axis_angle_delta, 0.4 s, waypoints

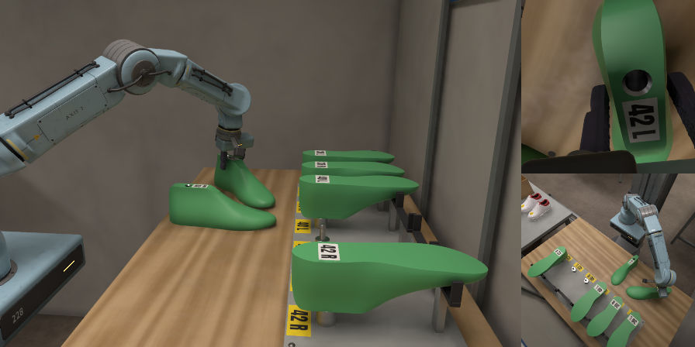R 456 539 76, -16 17 -97, 75 66 -1, 46. Base. Camera 689 -705 433, -10 95 -29, 99 10 0

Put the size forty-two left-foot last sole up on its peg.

position: -3.0 -4.6 0.5; rotation: -0.33 -0.46 0.82 27.1; gripper: 3.7
base: 0.0 0.0 0.0
